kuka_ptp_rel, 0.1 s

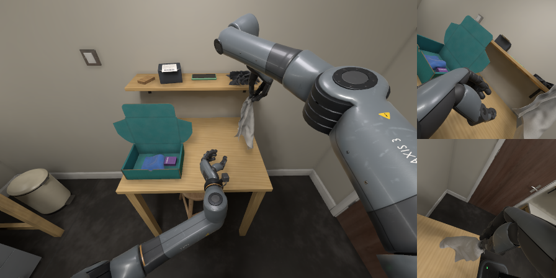R joints 101 28 -84 41 87 -114 133, 702 -177 1167, 5 17 -98, -24 -95 -18, 0, tips 15 40 124, 24 51 125, 6 52 125, -13 48 121. L joints 15 14 -58 92 -62 -63 172, 572 -44 960, 81 -56 -18, -57 -82 -1, 31, tips 17 -23 124, 26 -70 125, 6 -71 125, -15 -71 121. Torso joints 689. Base. Head 0 42. Camera 134 0 1450, 74 0 -67, 0 -100 0

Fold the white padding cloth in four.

L: GRIP(31.3)
